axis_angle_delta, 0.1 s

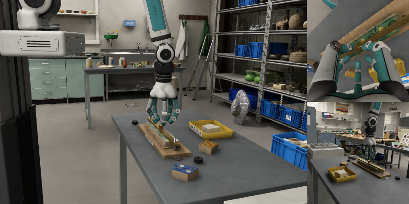R 490 22 90, 0 0 -100, 95 30 0, 43, tips 0 -30 147, 28 -9 147, 17 24 147, -17 24 147, -28 -9 147. Base. Camera 406 -988 397, 4 97 -23, 100 -4 2

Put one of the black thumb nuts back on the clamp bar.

position: 2.4 -4.3 1.5; rotation: -0.01 0.01 1.00 8.0; gripper: 4.4; thumb: 0.0 0.0 0.0; index: 0.0 0.0 0.0; middle: 0.0 0.1 0.0; ring: 0.0 0.1 0.0; little: 0.0 0.0 0.0
base: 0.0 0.0 0.0
